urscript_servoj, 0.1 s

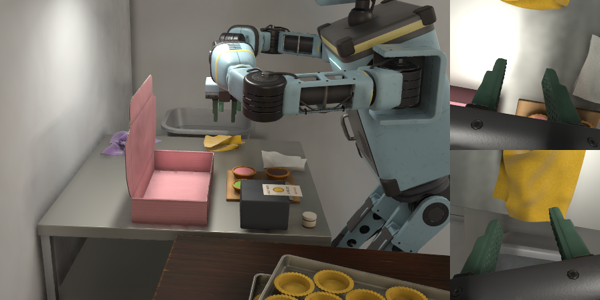R joints 111 48 -83 114 92 -90 -47, 451 -189 123, 0 10 -100, 92 39 4, 52. L joints 110 20 -80 99 91 -84 -13, 468 -8 143, 0 -26 -97, -100 2 0, 41. Torso joints 432. Base. Camera 460 1450 580, 0 -94 -35, -100 -1 3
servoj([1.9290, 0.8326, -1.4559, 1.9953, 1.6049, -1.5634, -0.8126]) # right
rq_move(133) # right
servoj([1.9162, 0.3449, -1.4014, 1.7245, 1.5807, -1.4709, -0.2196]) # left
rq_move(161) # left
set_torso([0.432])
set_base([0.000, 0.000, 0.0000])

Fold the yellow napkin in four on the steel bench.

servoj([1.9250, 0.7983, -1.4599, 2.0042, 1.5895, -1.5723, -0.9016]) # right
rq_move(140) # right
